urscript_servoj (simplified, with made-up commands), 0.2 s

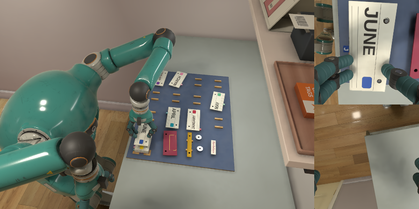R joints 46 134 9 106 137 -99 -59, 371 -345 1073, 0 0 -100, 0 100 0, 126, tips 0 -75 146, 12 74 147, -12 74 147. L joints 138 54 -84 124 -69 81 105, 365 38 897, -1 0 -100, 99 13 -1, 38, tips 0 29 146, 12 -26 147, -12 -26 147. Torso joints 337. Base. Camera 615 -610 1754, -19 68 -70, 96 27 0
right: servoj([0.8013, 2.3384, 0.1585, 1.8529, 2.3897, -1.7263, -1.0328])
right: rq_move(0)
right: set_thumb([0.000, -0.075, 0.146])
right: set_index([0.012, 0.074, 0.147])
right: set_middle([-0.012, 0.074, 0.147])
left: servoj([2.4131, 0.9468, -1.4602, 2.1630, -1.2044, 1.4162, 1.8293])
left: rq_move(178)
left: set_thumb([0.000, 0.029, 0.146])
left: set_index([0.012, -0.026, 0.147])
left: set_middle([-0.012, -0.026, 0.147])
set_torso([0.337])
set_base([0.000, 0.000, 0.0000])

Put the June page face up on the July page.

left: servoj([2.4046, 0.9441, -1.4660, 2.1670, -1.2180, 1.4098, 1.8325])
left: rq_move(208)
left: set_thumb([0.000, 0.014, 0.141])
left: set_index([0.012, -0.015, 0.144])
left: set_middle([-0.012, -0.015, 0.144])
set_base([0.000, 0.000, 0.0001])
